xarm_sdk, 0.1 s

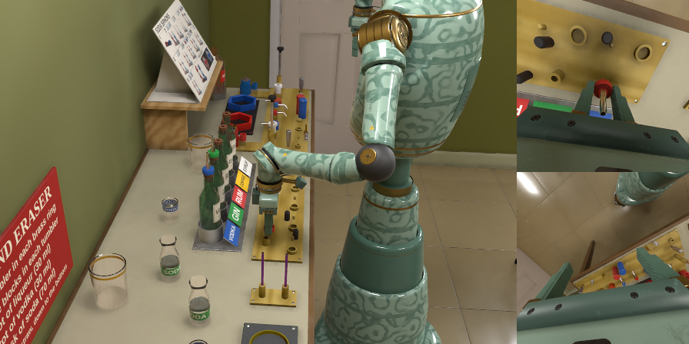R 255 -417 293, -1 0 -100, -1 100 0, 110. L 243 426 43, 0 0 -100, -34 94 1, 29. Base. Camera -300 1708 1011, 36 -79 -50, -91 -41 1
right.set_servo_cartesian([255.3, -417.4, 293.2, 179.7, -0.5, -179.7])
right.set_gripper_position(850)
left.set_servo_cartesian([242.8, 426.0, 43.2, 179.7, -0.1, -159.9])
left.set_gripper_position(227)
base.move(0.0, 0.0, 0.0)

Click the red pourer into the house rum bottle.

right.set_servo_cartesian([255.3, -417.4, 293.1, 179.7, -0.5, -179.7])
left.set_servo_cartesian([242.7, 425.8, 43.1, 179.7, -0.1, -159.9])
left.set_gripper_position(0)
base.move(-0.1, -0.2, 0.0)
